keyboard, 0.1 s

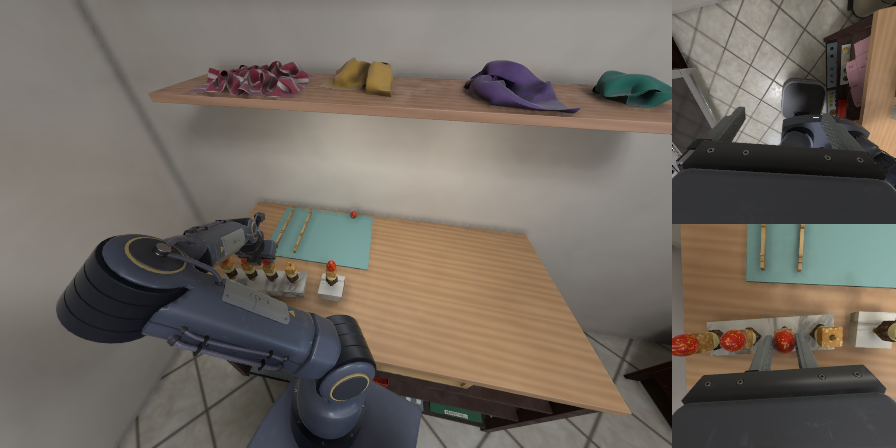R -236 609 470, 2 94 35, 100 0 -5, 31. L -466 292 -130, 0 100 0, 44 0 90, 110. Base. Head -64 43. Camera 1577, 0 69 73, 100 0 0

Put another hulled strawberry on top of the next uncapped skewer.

R> f4 x1
